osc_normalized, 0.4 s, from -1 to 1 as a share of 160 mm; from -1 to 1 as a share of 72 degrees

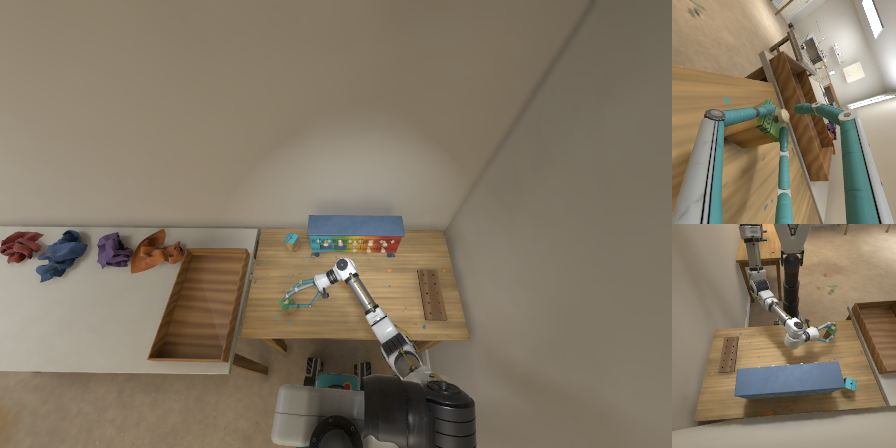R 373 235 911, -43 85 -32, 68 53 50, 36, tips 0 -24 199, 21 12 200, -21 12 200. Base. Camera 45 1 2040, 54 4 -84, 8 -100 0

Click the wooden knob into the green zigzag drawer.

[0.030, -0.063, 0.099, 0.022, -0.267, 0.106, 0.59, 0.000, 0.000, 0.000, 0.000, 0.000, 0.000, 0.000, 0.000, 0.000, 0.000, 0.000, 0.000]
